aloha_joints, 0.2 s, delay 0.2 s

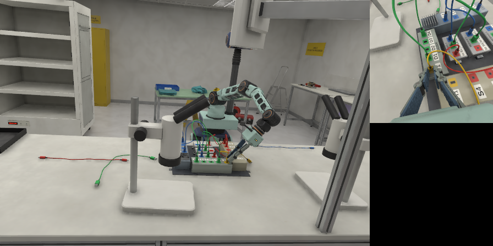R joints -20 64 -25 49 -15 76 101, 688 -53 87, -1 -61 -79, -100 0 1, 15. Torso joints 430. Base. Camera 1757 -419 606, -95 10 -31, 8 99 8
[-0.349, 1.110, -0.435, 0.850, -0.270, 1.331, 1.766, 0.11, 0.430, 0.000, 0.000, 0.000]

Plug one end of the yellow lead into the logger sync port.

[-0.339, 1.133, -0.429, 0.831, -0.260, 1.331, 1.762, 0.00, 0.429, 0.000, 0.000, 0.000]
